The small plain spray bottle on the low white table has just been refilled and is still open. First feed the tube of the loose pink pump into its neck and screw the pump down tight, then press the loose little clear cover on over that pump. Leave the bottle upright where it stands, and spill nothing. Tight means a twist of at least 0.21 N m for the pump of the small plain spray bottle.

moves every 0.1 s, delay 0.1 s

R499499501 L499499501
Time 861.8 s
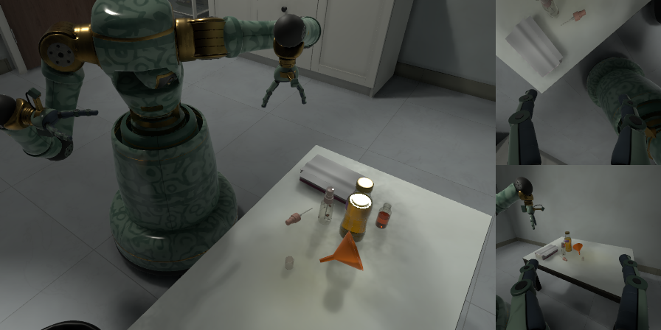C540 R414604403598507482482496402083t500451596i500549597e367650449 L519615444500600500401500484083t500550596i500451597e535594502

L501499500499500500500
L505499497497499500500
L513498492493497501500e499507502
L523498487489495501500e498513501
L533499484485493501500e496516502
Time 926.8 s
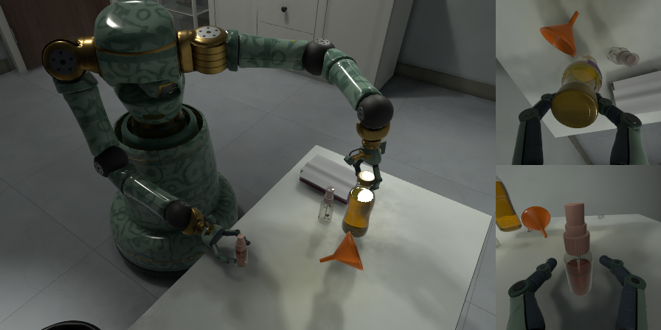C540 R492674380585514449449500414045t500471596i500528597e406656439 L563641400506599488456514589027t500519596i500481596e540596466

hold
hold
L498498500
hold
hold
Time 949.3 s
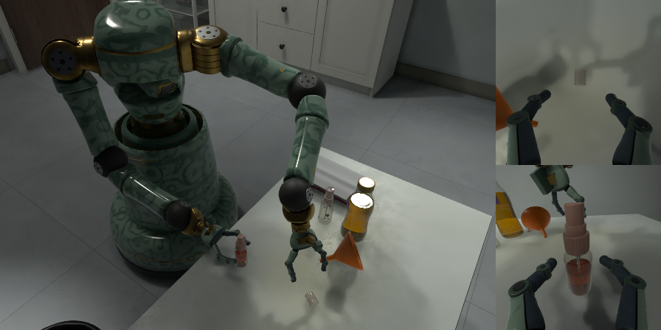C540 R492674379585514449448500414045t500471596i500528597e406656439 L529670361519587454407501463059t500535596i500465597e530606437

hold
hold
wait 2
L500503499t500488500i500511500
L501508497t500490500i500512500
L502513494t500497500i500503500
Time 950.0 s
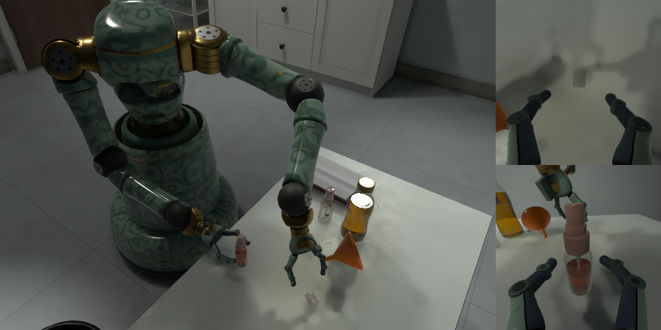C540 R492674380585514449449500414045t500471596i500528597e406656439 L529672360519586454407501463048t500529597i500470597e529607436

L502517492t500497500i500504500
L502516492t500493499i500518496
L502513493t500501500i500503500
L502508496t500493499i500508498e491505490
L500504498t500501500i500494501
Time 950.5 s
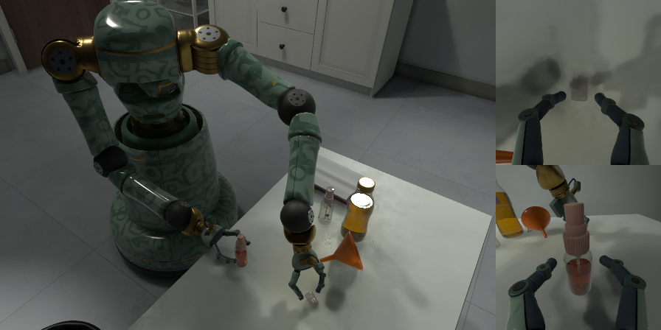C540 R492674379585514449449500414045t500471596i500528597e406656439 L530680356519587454407500463031t500524596i500482596e523612431

L499501499
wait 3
Li500499500
hold
hold
Rt500505500i500495500 Lt500495500i500505500
hold
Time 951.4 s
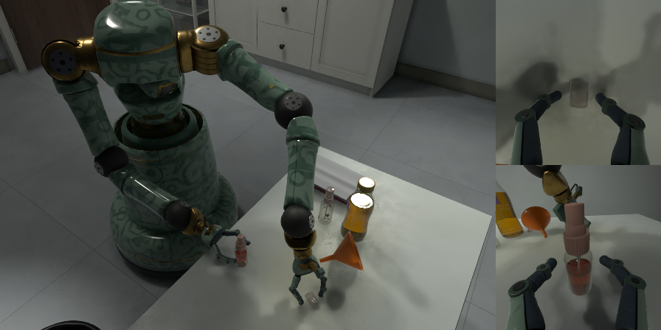C540 R492674380585514449449500414045t500471596i500528597e406657439 L530681355519586454407501463036t500524596i500477597e523612430

Rt500505500i500495500 Li500505500
Rt500505500i500495500 Lt500496500i500505500
Rt500505500i500495500 Lt500496500i500505500
Rt500505500i500495500 Lt500496500i500505500
Rt500505500i500495500 Lt500496500i500505500
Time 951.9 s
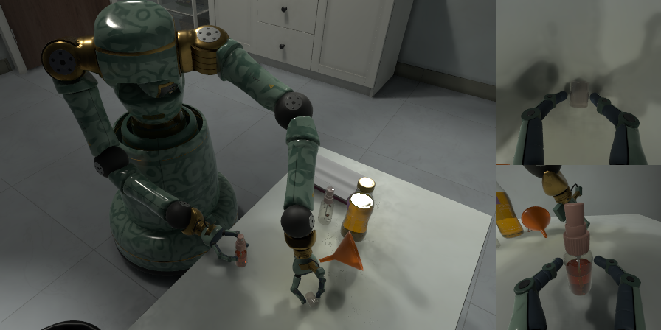C540 R492674380585514449449500414030t500480596i500520597e406657439 L530681355519586454407501463021t500516596i500485597e523612430

Rt500505500i500495500 Lt500496500i500505500
Rt500503499i500495499 Lt500497499i500505498
Rt500507497i500488496 Lt500493497i500512495
Rt500510496i500483493 Lt500490496i500516493
Ri500484494
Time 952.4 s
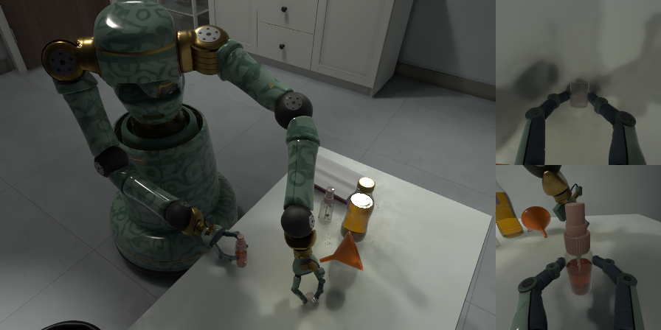C540 R492674380585514449449500414025t500482596i500518597e406657439 L530681355519586454407501463016t500514596i500488596e523612430

Rt500511497i500484495 Lt500490496
hold
hold
hold
L499492502500502500500
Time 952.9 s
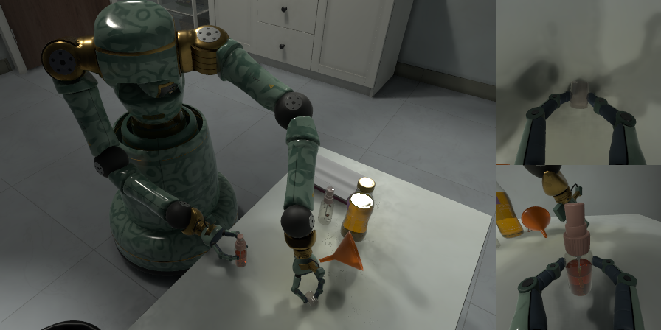C540 R492674380585514449449500414024t500483596i500518596e406657439 L530681355519586454407501463015t500514596i500488596e523612430

L498485502500506498500
R500499501 L497478503500514494500
R500500501 L496474504500523490500
R499500501 L494474505500532486500
L493478506500537483500e510485510
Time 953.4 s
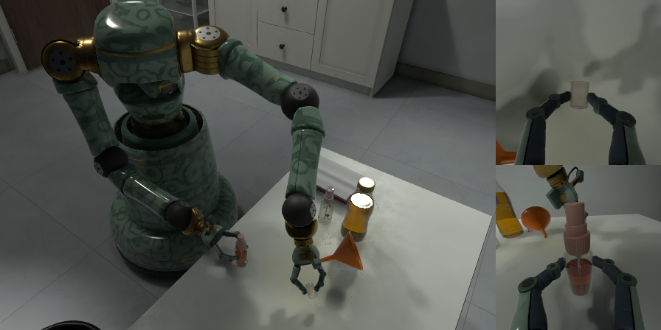C540 R493675380585514449449500414024t500483596i500518596e406656439 L529672356515585449401511489015t500514596i500488596e528606435

L493481507499538481500
L492482508498538481500
L490483509498537480500
L489484509497537479500
L489485509496536478500e506489511
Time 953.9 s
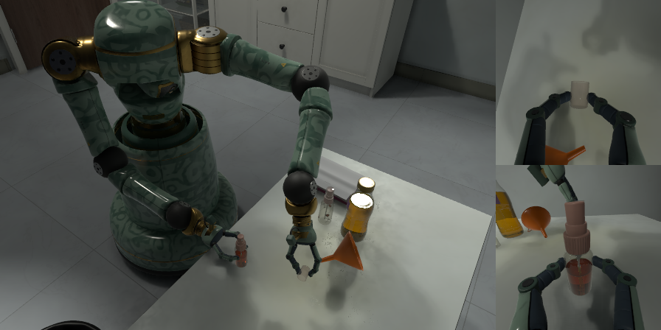C540 R492675380585514449449500414024t500483596i500518596e406656439 L525662360505579439427544552015t500514596i500488596e534599443

L488486510495536477500e505489509
L487488511494535477500e505492511
L487489512493535476500e505494511
L486490512492534475500
L485491512492533475500
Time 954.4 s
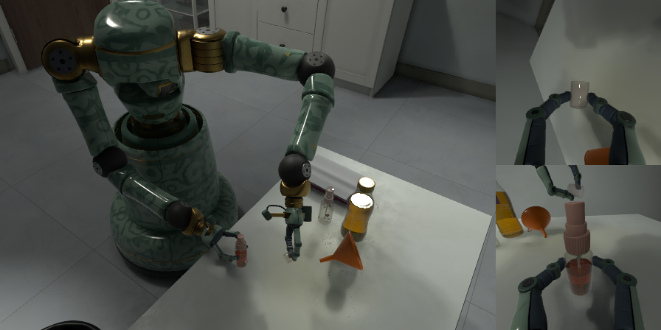C540 R492675380585514449449500414024t500483596i500518597e406656439 L518656365495572431497569572015t500514596i500488596e537595450

L485492513491532474500
L485494513490532474500
L485495513489531473500
L485496513488530473500
L484497513487529472500
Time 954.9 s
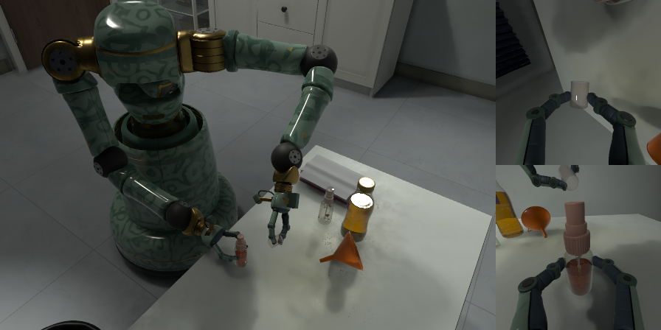C540 R492675380585514449449500414024t500483596i500518597e406656439 L510653372485563424567563539015t500514596i500488596e539595456

L484497513487528472500
L484499513486528471500
L483500514485527471500
L481502516486523474500
L480503517488518479500
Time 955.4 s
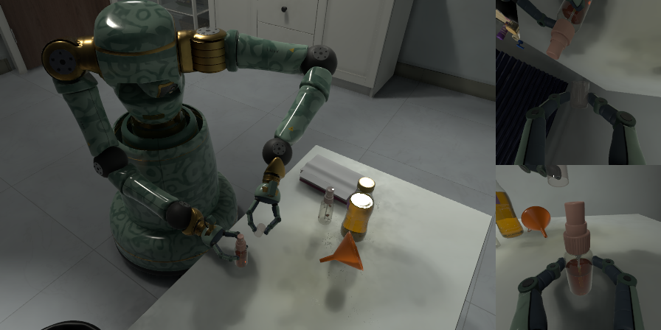C540 R492675380585514449449500414024t500483596i500518597e406656439 L502652379475553419597520483015t500514596i500488596e540598462

L482503514492512486500
L487503511496506493500e499501497
L493501506
hold
hold
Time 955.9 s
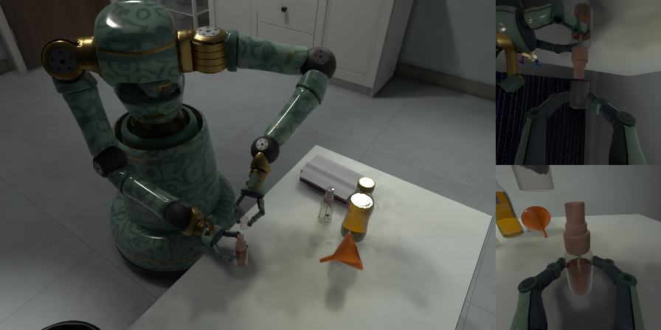C540 R492675380585514449449500414024t500483596i500518597e406656438 L495654384472550418595500467015t500514596i500488596e540599462

hold
hold
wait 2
L499500500
hold
hold
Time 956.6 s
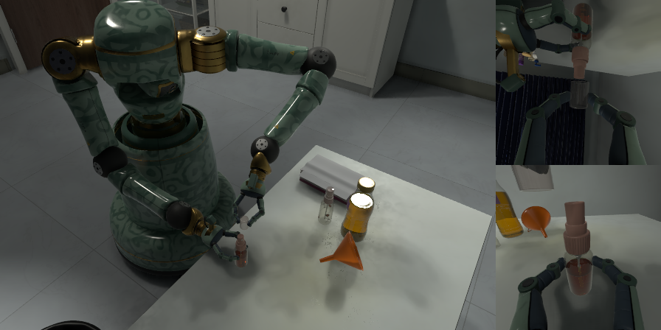C540 R492675380585514449449500414024t500483596i500518597e406656439 L495654384472550418595500468015t500514596i500488596e540599462

L500499500
hold
hold
L498499498500500499500
L497499495
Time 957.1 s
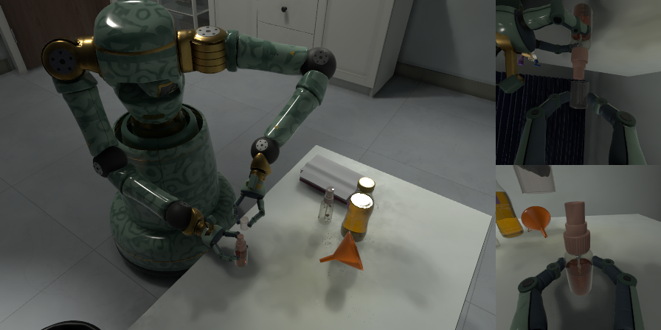C540 R492675380585514449449500414024t500483596i500518597e406656439 L495654384472550418595500468015t500514596i500488596e540599461

L496498492
L495498490
L495500492500500499500
L497503495
L498506498
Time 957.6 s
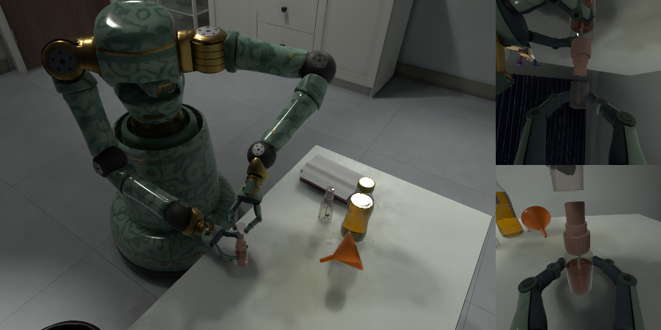C540 R492675380585514449449500414024t500483596i500518597e406656439 L493655379472550418595499468015t500514596i500488596e538599456

L499508500
L500507500
L500505500
hold
hold
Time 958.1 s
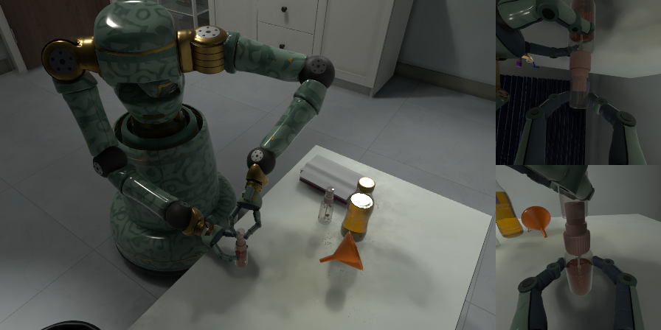C540 R492675380585514449449500414024t500483596i500518597e406656439 L493659379473550418595499468015t500514596i500488596e538601455

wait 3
L499499501
hold
L499501500
L499502500
L499503500
L499503501
L499503501
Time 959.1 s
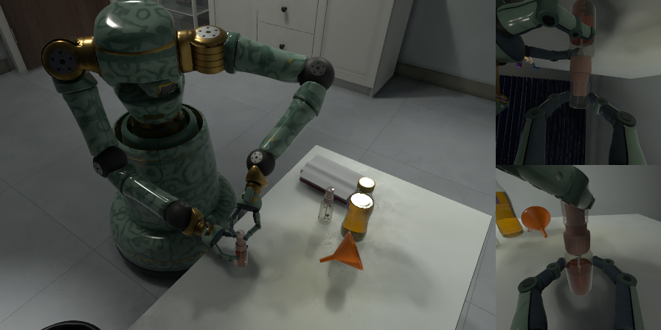C540 R492675380585514449449500414024t500483596i500518597e406656439 L493660379473550418595499468015t500514596i500488596e538602454

L499502501
hold
L500499500
hold
hold
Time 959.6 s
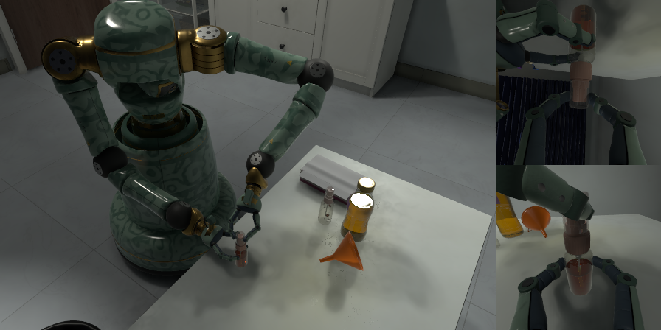C540 R492675380585514449449500414024t500483596i500518597e406656439 L493661379473550418595499468015t500514596i500488596e538603454

hold
Rt500515495i500477490 Lt500495499i500507498
Rt500516494i500475489 Lt500500501i500501500
Ri500475488 Lt500502500i500498500
Lt500504500i500496500
Lt500503499
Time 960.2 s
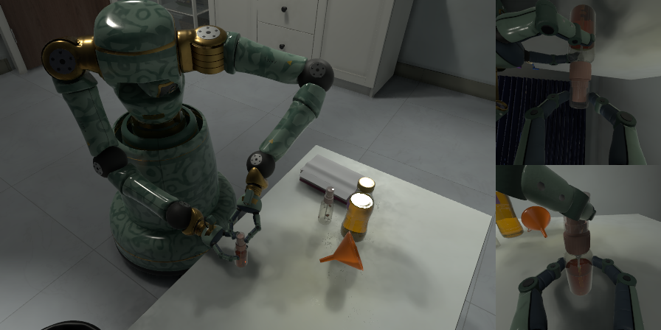C540 R492675380585514449449500414023t500483596i500517596e406656439 L493661379473550418595499468020t500517596i500486597e538603454

Rt500517494 Li500496500
hold
Lt500501500
L499498501501500500500i500498500
L499495501503500499500t500501501i500499500
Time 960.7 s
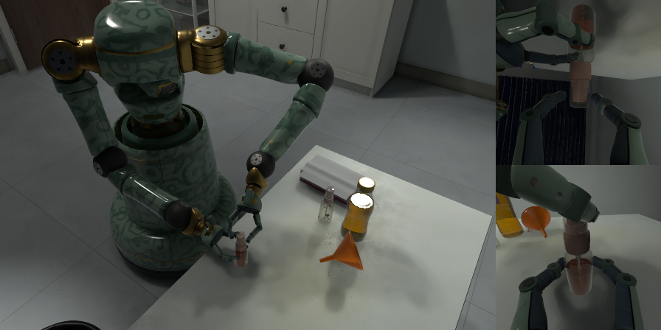C540 R492675380585514449449500414023t500483596i500517596e406656439 L493661379473551418595499468027t500519596i500482597e538603454

L499492500505500498500
L499489500508500497500
L499490500512500496500
L499491500515500495500e494473482
L499492500517500494500e492472481
